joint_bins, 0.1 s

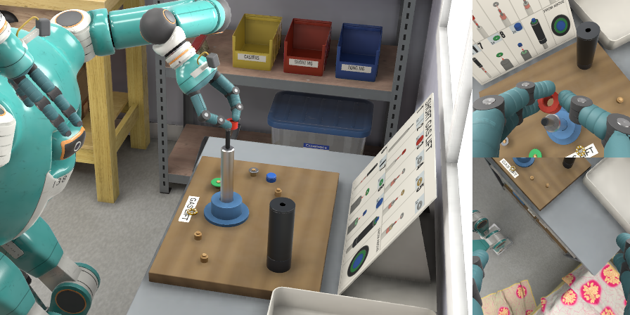R joints 107 131 -21 113 -37 105 -101, 272 -343 440, 37 24 -90, 75 -65 13, 126, tips 0 -75 146, 12 74 147, -12 74 147. L joints 119 45 -56 121 -117 101 -28, 510 -10 277, 67 -16 -72, -45 -86 -23, 9, tips 0 15 145, 12 -4 143, -12 -18 147. Torso joints 371. Base. Camera 760 -1385 1040, -14 84 -52, 98 18 2

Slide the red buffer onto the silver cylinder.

128 128 128 128 128 128 128 255 128 128 128 128 128 128 128 128 128 128 128 128 128 128 128 128 0 128 129 128 128 128 128 128 127 129 128 128 128 128
